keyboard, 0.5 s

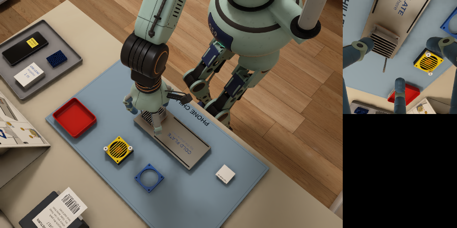R -56 756 390, 0 100 -1, -69 -1 -72, 81, tips 0 -48 147, 42 24 146, -42 24 146. Base. Camera 888, -1 89 46, 100 1 0

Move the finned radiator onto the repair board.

> d2 w41 x1
